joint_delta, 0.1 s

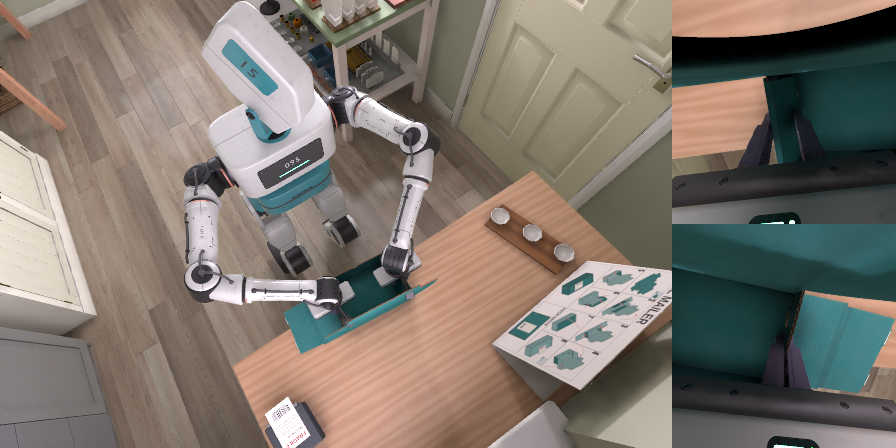R joints 98 24 -108 85 99 -77 62, 505 -108 796, 0 0 -100, -5 -100 0, 3. L joints 110 12 -125 74 114 -73 47, 537 110 822, 1 12 -99, -8 -99 -12, 32. Torso joints 260. Base. Camera 742 -133 1954, -39 14 -91, 53 84 -9

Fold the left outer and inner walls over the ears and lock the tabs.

R502499502503502498496515 L483495504498470490514495 B500500500
